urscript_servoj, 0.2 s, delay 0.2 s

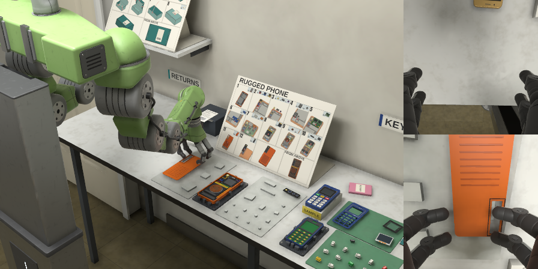R joints -26 28 16 50 143 114 75, 555 38 26, 0 0 -100, -7 100 0, 52, tips 18 -34 133, 18 34 133, -18 34 134, -18 -34 133. L joints 19 0 75 31 130 134 -159, 532 358 163, 0 0 -100, 0 -100 0, 126, tips 18 74 147, 18 -74 147, -18 -74 147, -18 74 147. Torso joints 781. Base. Camera -617 -1088 1077, 63 59 -50, 66 -75 -3
servoj([-0.4602, 0.4841, 0.2754, 0.8648, 2.4872, 1.9827, 1.3087]) # right
rq_move(150) # right
set_thumb([0.018, -0.034, 0.133]) # right
set_index([0.018, 0.034, 0.133]) # right
set_middle([-0.018, 0.034, 0.134]) # right
set_ring([-0.018, -0.034, 0.133]) # right
servoj([0.3392, 0.0060, 1.3014, 0.5426, 2.2692, 2.3454, -2.7815]) # left
rq_move(0) # left
set_thumb([0.018, 0.074, 0.147]) # left
set_index([0.018, -0.074, 0.147]) # left
set_middle([-0.018, -0.074, 0.147]) # left
set_ring([-0.018, 0.074, 0.147]) # left
set_torso([0.781])
set_base([0.000, 0.000, 0.0000])

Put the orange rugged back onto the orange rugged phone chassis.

servoj([-0.4628, 0.4947, 0.2618, 0.8591, 2.5019, 1.9637, 1.3536]) # right
rq_move(149) # right
set_index([0.018, 0.035, 0.133]) # right
set_middle([-0.018, 0.034, 0.133]) # right
set_ring([-0.018, -0.035, 0.133]) # right
servoj([0.3398, 0.0071, 1.3004, 0.5419, 2.2699, 2.3453, -2.7819]) # left
set_base([0.000, 0.000, 0.0002])
